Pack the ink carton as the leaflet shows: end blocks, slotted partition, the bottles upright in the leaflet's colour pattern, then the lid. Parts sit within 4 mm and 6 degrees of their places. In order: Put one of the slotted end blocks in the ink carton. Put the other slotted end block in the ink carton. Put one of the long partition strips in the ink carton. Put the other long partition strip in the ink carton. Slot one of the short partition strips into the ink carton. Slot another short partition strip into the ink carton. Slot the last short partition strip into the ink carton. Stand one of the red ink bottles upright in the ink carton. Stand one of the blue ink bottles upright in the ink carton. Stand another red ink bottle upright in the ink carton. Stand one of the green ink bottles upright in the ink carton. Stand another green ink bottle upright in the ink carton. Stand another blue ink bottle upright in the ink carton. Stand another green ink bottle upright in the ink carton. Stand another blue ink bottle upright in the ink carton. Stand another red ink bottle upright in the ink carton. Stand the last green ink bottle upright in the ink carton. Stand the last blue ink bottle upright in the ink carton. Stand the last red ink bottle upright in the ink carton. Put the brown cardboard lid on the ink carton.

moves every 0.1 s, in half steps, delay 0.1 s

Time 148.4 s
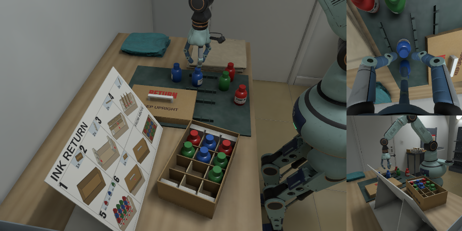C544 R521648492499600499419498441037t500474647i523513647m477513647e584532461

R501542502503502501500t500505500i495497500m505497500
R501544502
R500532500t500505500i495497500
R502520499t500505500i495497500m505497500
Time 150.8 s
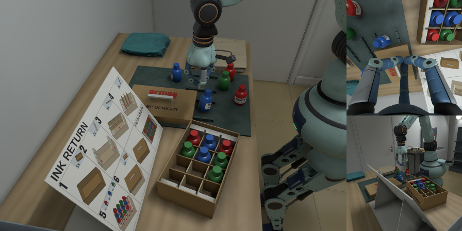C544 R516629422499600501419499441002t500489643i507503642m493504642e591523432

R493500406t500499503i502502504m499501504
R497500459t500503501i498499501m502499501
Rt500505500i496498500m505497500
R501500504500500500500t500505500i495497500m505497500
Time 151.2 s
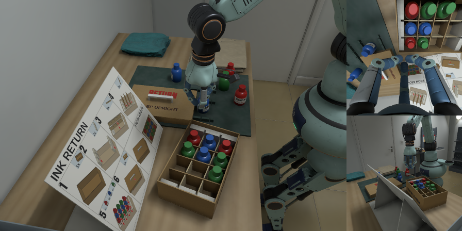C544 R515629406499600500419499441005t500489647i509505647m491505647e590525427

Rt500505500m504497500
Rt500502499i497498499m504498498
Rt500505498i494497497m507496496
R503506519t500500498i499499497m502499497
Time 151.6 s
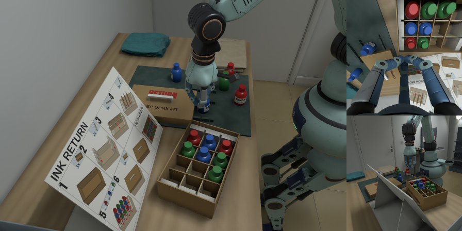C544 R515629406499600500419499441000t500492647i507504648m494504648e590525427

R508514540t500490500i508505499m492505499
R514522565t500483499i515509499m484509499
R518528584t500484500i515509500m484509500
R518532596
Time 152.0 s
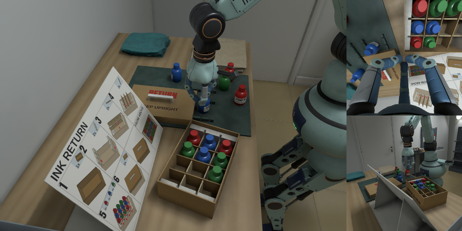C544 R517632414499600500419499441014t500483647i513507646m488507646e590524430

R519534600
R519534600500500500500
R520534595
R516532578
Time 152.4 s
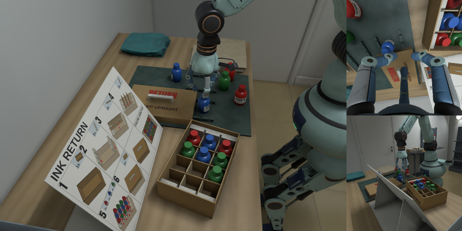C544 R522640439499600500419499441037t500474646i523513646m477513647e591523440

R511526555
R507524532
R503522515
R502516506
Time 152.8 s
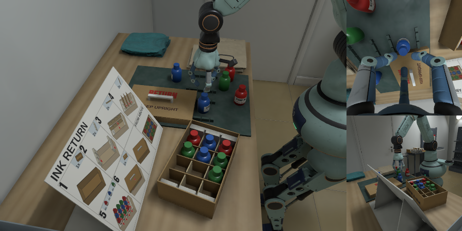C544 R524646449499600500419499441037t500474646i523513646m477513647e589525443

R501508502
hold
hold
R501520497
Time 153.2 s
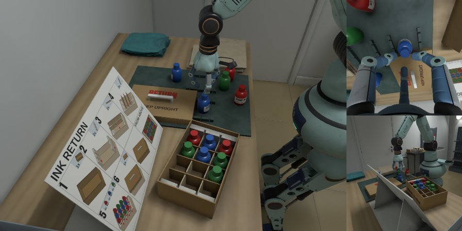C544 R524648450499600500419499441037t500474646i523513646m477513647e588525443

R501540497498500501500t500505500i496498500m504498500
R501544497i492495500
R500534500t500505500i495497500m504498500
R502520499t500505500i496498500m504498500
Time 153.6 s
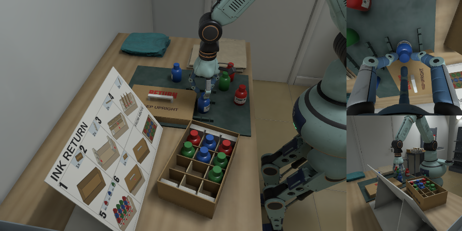C544 R524654449499600500419499441031t500477647i520512646m479512647e585528443

Ri501500500m504498500
Rt500501500i499500500m502499500
Rt500502498i495497498m503498498
R498496501t500505497i491495496m506496496
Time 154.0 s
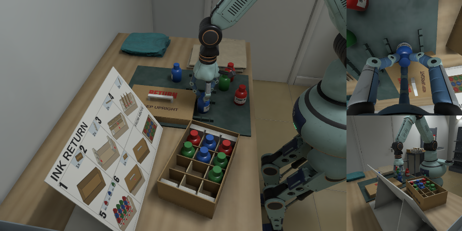C544 R525657449499600500419499441024t500480647i518511647m483510647e583529444

R500472500
R500442500
R501410494t500505498i493495497m506498498
R498392482
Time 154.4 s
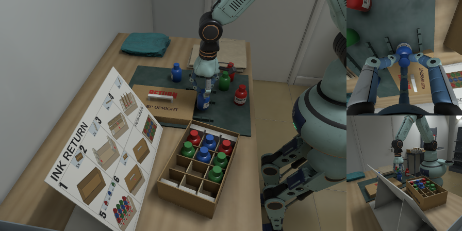C544 R524649449498600500419498441022t500481646i516510646m484509645e590524443

R492402448t500506498i492494496m507497497
R487432412t500507497i490494495m509496496
R482464387
R482486375t500507497
